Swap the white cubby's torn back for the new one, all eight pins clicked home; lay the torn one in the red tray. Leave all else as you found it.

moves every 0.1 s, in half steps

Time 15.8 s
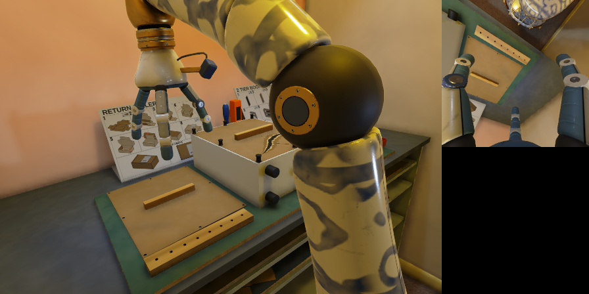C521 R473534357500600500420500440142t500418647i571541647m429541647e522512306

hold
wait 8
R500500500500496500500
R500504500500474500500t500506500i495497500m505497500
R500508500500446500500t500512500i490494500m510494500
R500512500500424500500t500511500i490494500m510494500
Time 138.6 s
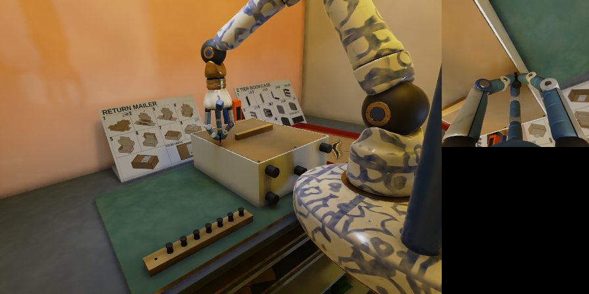C521 R495562437500600500409500542007t500490646i512507646m490505647e561461408

R503518500
R503516500
R500516500
R500518500m516494491
R500522500t500511494i484491490m518493489
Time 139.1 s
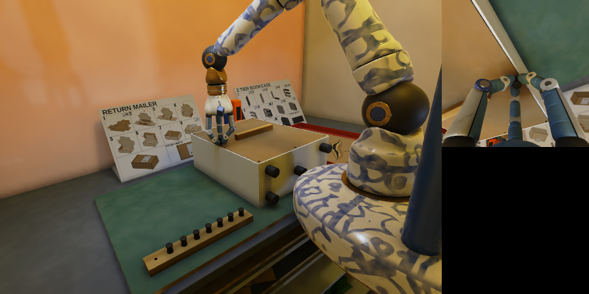C521 R495566437500600500409500542007t500491646i512507646m490505647e559462409

R502526499t500513493i482490489m520492488
R500530500t500515491i478488486m523490485
R500528500t500519489i476486483m524486482
R500526500t500519488i475486482m525485481
R499510498t500521487i473485480m527484479
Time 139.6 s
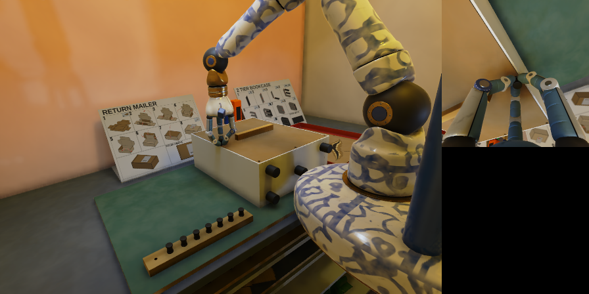C521 R495567438500600501409499543005t500492645i512506645m491505645e559462410

R499498498i472484479m528484478
R497494497t500522486i471484478m529484477
hold
Rt500521487i474486481m527486480
Rt500520487
Rt500516491i480489487m521489486
Rt500506497i493496496m508496496
R499498498t500499500i501500500m500500499
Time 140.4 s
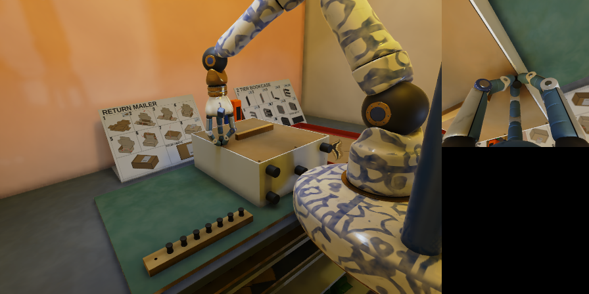C521 R495567437500600500409500542006t500491646i512506646m490505646e559462409

Rm499500500
R499498498t500499499i501501499m499501499
R499496498t500498499i501501499m499501499
R499492498t500493500i505503500m496503500
R499474498t500486500i509506501m490507500
R498456494t500489501m489508500
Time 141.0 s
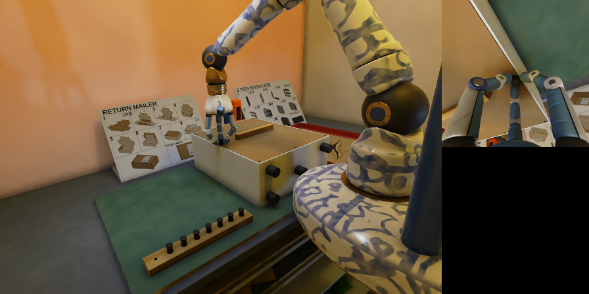C521 R495565437500600500409500542022t500482646i518510646m484508646e560461409

R491450474i504503500m493505500
R479454447m498501500
R466472412i499500500
R457490385
R452506373
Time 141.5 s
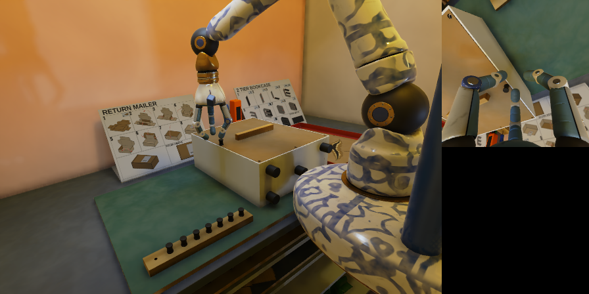C521 R489556420500600501409500542034t500475647i521513646m478513646e559458400

R451516372
R452530373
R455540376
R455550379m500500501
R456556381e433532485
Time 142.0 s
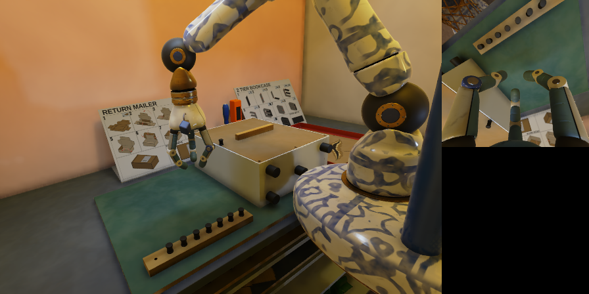C521 R476564387501600501409500542033t500475647i521512646m478512646e547461393

R456558384
R457560385
R460564395
R467566410
R477566441
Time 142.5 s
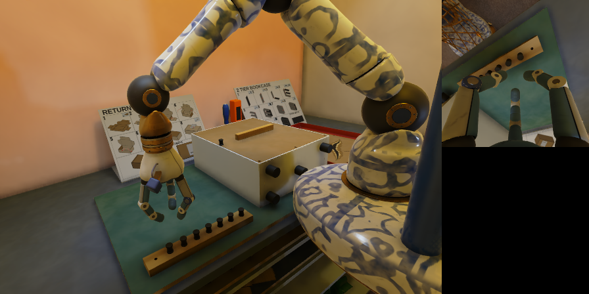C521 R466580359501600500410501543034t500475647i521513646m478512647e528472385

R487564469
R495548491
R500530500
R501514502
R501506502
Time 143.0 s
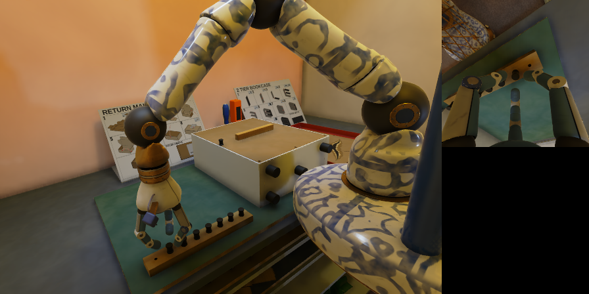C521 R465591354501600500409500543033t500475647i521513646m478512647e522478383

hold
hold
hold
R500512500t500505500i497498501m505497500
R499524498
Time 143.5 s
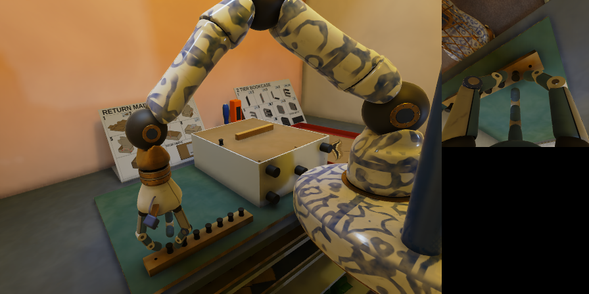C521 R465593355501600500409501542030t500478647i520512647m480511647e521479383

R499524498t500505500i496497500m505497500
R500518500t500505500i495497500m505497500
R501512502t500505500i495497500m505497500
Rt500505500i495497500m505497500
Rt500505500i495497500m506497500
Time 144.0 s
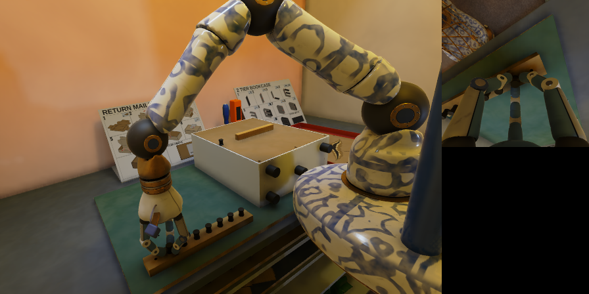C521 R464597354500600500409500542014t500485647i513508647m487507647e519481382

Rt500505500i495497499m505497499
Rt500505498i493496497m507496497
Rt500512493i484491490m516491489
R500500500t500518489i477487483m524486482
Rm523487483
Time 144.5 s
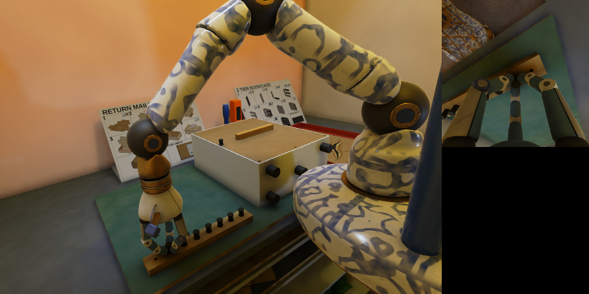C521 R464597354500600500409500542006t500489646i510506646m491505646e519481382

R500496500t500518489i476486482m524486482
R500492500m524486481
R500484500
R500476500t500518489
R500464500
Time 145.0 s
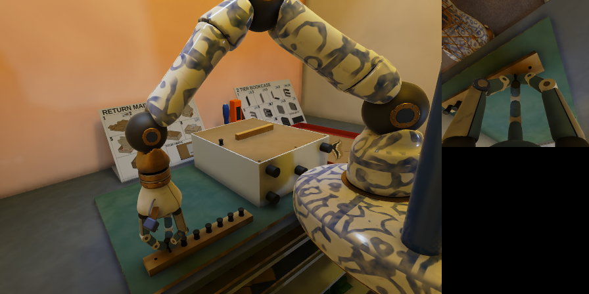C521 R464593354500600500409500542006t500489646i510506646m491505646e521479382

R499454506
R500438528
R503428557
R506434589e544470547
R507446611
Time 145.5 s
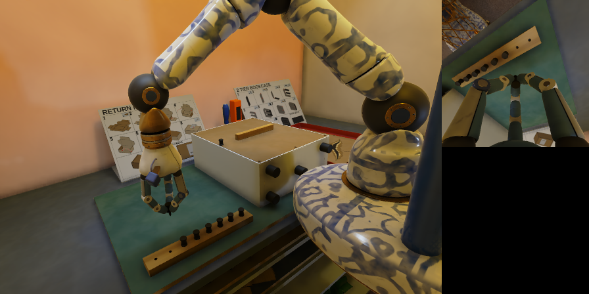C521 R465577369500600500409500542006t500489645i510506646m491505646e530472388

R504454624
R505454625
R507454624
R505454625
R505456625
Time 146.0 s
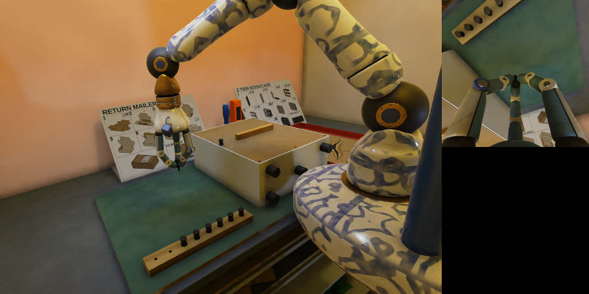C521 R466565402500600500409500542006t500489645i510506646m491505646e539468401

R505456625
R505460625
R505468628
R505476631
R506484630e498538554
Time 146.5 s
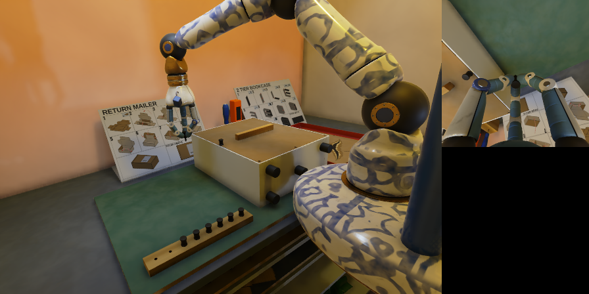C521 R467556435500600499409500542006t500489645i510506646m491505646e543472412

R506492630
R506498633
R504500624
R502502610
R504510590
